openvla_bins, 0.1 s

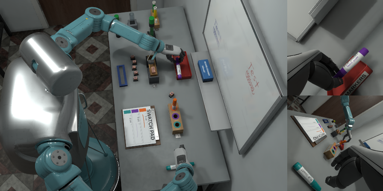R 166 269 1252, 27 28 92, -17 -93 33, 30, tips 15 24 125, 21 70 126, 4 69 126. L 177 -184 1556, 32 41 86, -95 18 26, 12, tips 15 -33 124, 21 -61 125, 4 -60 126. Base. Camera 1326, -3 -51 -86

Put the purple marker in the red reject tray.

128 128 128 128 128 128 80 128 128 128 128 128 128 128 128 128 135 119 136 128 124 117 1 128 128 128 128 128 128 128 128 128 128 128 128
